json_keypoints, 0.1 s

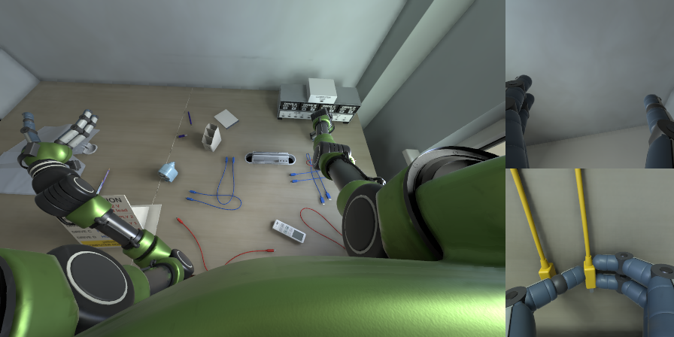R 650 -547 752, 14 -2 -99, 14 99 0, 6, tips 0 -12 129, 12 12 131, -12 12 131. L 541 432 1253, 99 -10 13, 9 99 11, 126, tips 0 75 146, 12 -74 147, -12 -74 147. Base. Head -12 62. Camera 97 -14 1596, 46 -10 -88, -21 -98 0
{"right": {"points": [633.6, -544.8, 870.8, 648.1, -559.7, 751.9, 651.8, -533.6, 752.0], "thumb": [0.0, -11.8, 128.7], "index": [11.5, 11.7, 130.6], "middle": [-11.5, 11.6, 130.6]}, "left": {"points": [422.5, 443.6, 1236.5, 547.1, 503.8, 1260.9, 534.5, 359.2, 1244.4], "thumb": [0.0, 74.9, 145.8], "index": [11.5, -74.1, 146.6], "middle": [-11.5, -74.1, 146.6]}, "base": [0.0, 0.0, 0.000], "head": [-0.211, 1.081]}

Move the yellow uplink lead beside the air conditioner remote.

{"right": {"points": [634.2, -544.7, 887.9, 648.8, -556.9, 769.0, 651.6, -537.1, 769.0], "thumb": [0.0, -2.3, 122.6], "index": [11.5, 3.2, 125.6], "middle": [-11.5, 4.6, 126.6]}, "left": {"points": [422.6, 443.6, 1236.5, 547.2, 503.8, 1260.9, 534.6, 359.2, 1244.3], "thumb": [0.0, 75.3, 145.0], "middle": [-11.5, -73.5, 146.5]}, "base": [-0.1, 0.1, 0.000], "head": [-0.214, 1.080]}
